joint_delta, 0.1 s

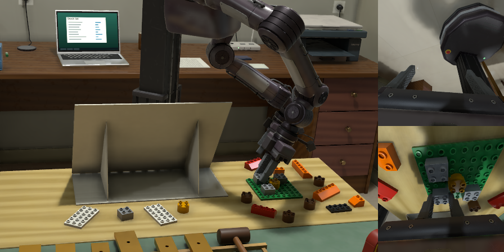R joints 75 20 -128 85 -69 3 -58, 317 -192 772, -36 -26 -90, 59 -81 0, 30. L joints -12 -3 29 73 9 -91 -29, 185 350 643, -46 -19 -87, 21 -97 10, 110. Torso joints 812. Base. Camera 642 -1711 1472, -33 88 -34, 93 37 6

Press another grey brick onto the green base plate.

R499500499498502500498470 B500500500
